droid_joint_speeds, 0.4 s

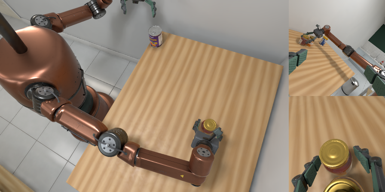R joints 69 65 -30 21 -71 82 -82, 804 -566 64, 49 49 -72, 71 -70 1, 88. L joints 70 40 -8 88 126 -78 160, 671 21 316, -18 -98 -7, -91 14 38, 138. Torso joints 199. Camera 560 -690 917, 0 42 -91, 94 -30 -14

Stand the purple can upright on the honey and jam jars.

[0.06, 0.04, -0.01, 0.01, -0.01, 0.05, 0.05, 0.36, -0.06, 0.06, 0.03, 0.14, 0.01, 0.05, 0.06, 0.00, 0.000]
